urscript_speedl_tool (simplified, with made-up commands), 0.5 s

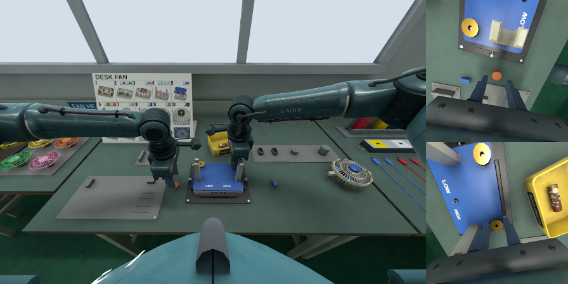R 77 391 326, 1 100 0, -5 0 100, 29. L -129 393 264, 0 100 0, -1 0 -100, 39. Base. Head 0 42. Camera 448, 0 67 74, 100 0 0

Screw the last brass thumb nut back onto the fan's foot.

right: speedl(in_tool([-0.001, -0.001, 0.001, 0.00, 0.01, -2.06]), a=5)
right: rq_move(177)
left: speedl(in_tool([0.000, 0.000, 0.000, 0.00, 0.00, 0.00]), a=5)
left: rq_move(164)
set_base([0.000, 0.000, 0.000])
set_head([0.00, 0.00])
